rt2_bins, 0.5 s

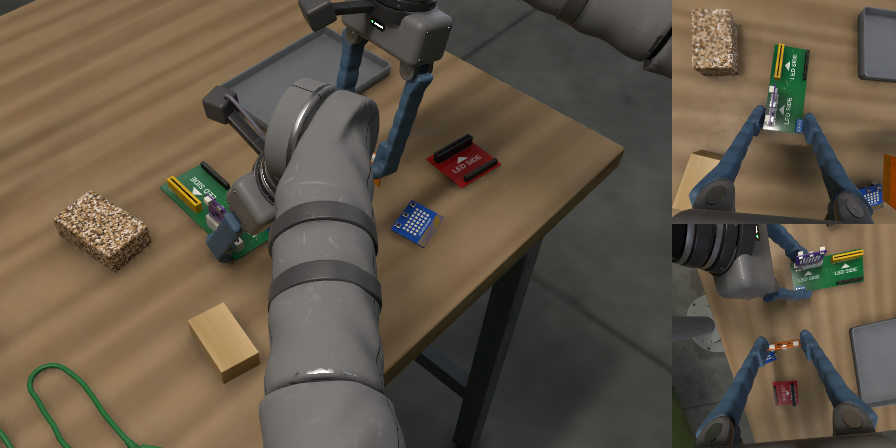R 691 -110 101, 0 26 -97, 100 -4 -1, 50. L 743 8 20, 50 -3 -86, -5 -100 0, 59. Camera 279 327 651, 48 -46 -75, -69 -72 1

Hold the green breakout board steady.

0 128 149 127 128 128 128 178 67 109 128 128 128 128 155
